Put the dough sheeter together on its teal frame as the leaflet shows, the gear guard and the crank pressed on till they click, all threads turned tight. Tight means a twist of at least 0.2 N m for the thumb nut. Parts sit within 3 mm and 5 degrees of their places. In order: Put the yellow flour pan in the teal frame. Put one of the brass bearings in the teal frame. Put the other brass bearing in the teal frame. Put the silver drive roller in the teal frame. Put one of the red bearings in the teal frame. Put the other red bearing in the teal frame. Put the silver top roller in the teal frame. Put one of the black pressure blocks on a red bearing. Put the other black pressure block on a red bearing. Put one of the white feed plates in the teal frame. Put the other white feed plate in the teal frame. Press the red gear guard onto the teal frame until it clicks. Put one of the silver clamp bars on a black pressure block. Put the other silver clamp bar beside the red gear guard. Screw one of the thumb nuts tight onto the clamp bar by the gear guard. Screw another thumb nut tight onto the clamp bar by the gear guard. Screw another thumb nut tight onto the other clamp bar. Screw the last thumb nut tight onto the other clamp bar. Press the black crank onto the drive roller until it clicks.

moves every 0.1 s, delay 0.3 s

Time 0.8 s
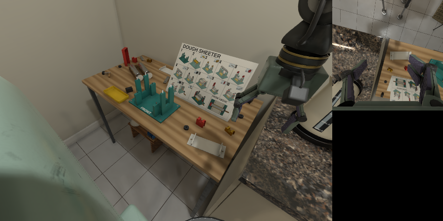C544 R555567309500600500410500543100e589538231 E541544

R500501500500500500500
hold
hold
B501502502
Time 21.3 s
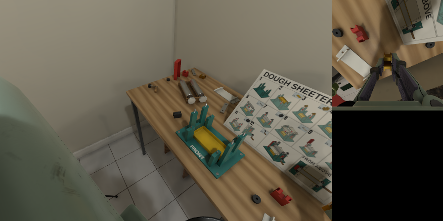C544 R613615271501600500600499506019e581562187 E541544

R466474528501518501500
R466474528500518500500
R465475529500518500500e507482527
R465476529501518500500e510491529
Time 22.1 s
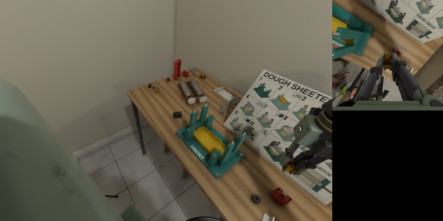C544 R582591296501600500588499452019e585543207 E541544

R468497531501518500500e510503542
R475509526500516500500e507503535
R484518519500512500500e506507524
R491517511501507500500e508514515
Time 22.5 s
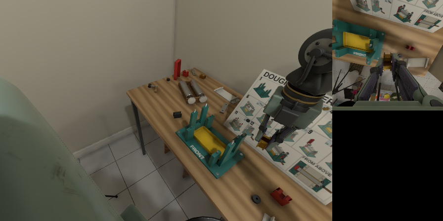C544 R567584309500600500571500430019e589539223 E541544

R496512505501503500500e507515508
R499507502e504509504
R500504500
hold
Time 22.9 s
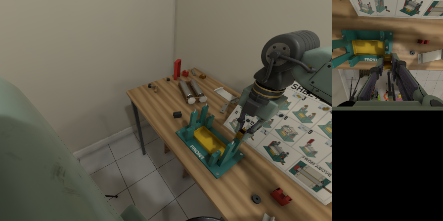C544 R559589318500600499557499418019e592542236 E541544

hold
hold
hold
hold
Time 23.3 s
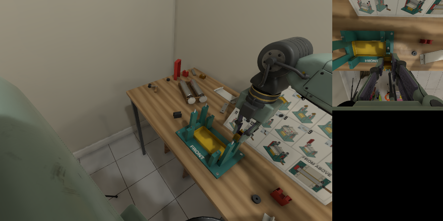C544 R559592318500600500556500417019e593545236 E541544

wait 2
R500502501500500501500
R499504502
R499508501
R500510500
hold
R500506500
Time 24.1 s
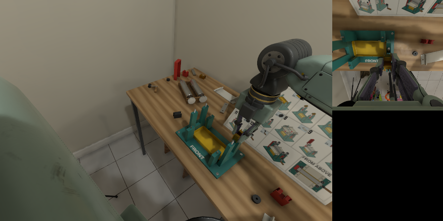C544 R558593319499600500556500417019e593545237 E541544

R500506500499500501500
hold
hold
R501502499
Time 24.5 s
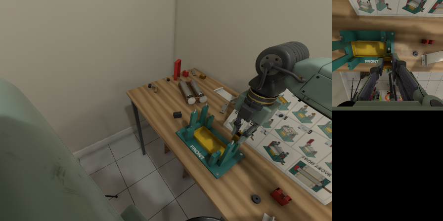C544 R559594319500600500556500417019e594546237 E541544

R501498499
hold
R500499499
R500503500
R500505500
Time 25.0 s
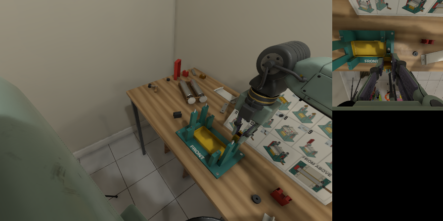C544 R559593319499600499556500417019e593545237 E541544

R500505500
R500506500
hold
hold
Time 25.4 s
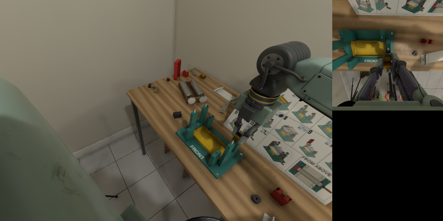C544 R559594319499600499556500417019e594546237 E541544

R500502501
R499498502
hold
R499499500
R500503500
R500505500
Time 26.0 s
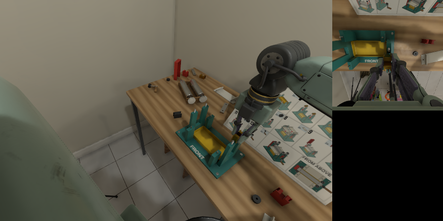C544 R558593319499600499556500417019e593545237 E541544

R500505500
R500506500
hold
hold
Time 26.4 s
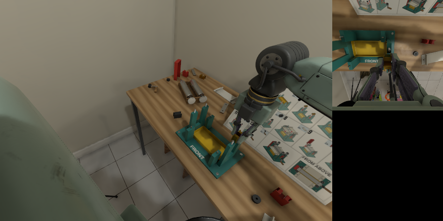C544 R558594319500600499556500417019e594545237 E541544

R500502500
R500498500
R501495499
R501493499
R500495500
R500497500
hold
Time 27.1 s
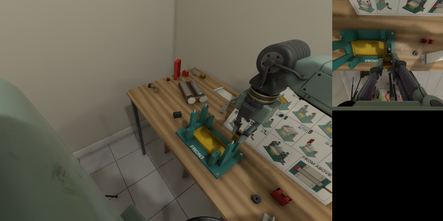C544 R558593319499600499556500417019e593545237 E541544

hold
hold
hold
hold
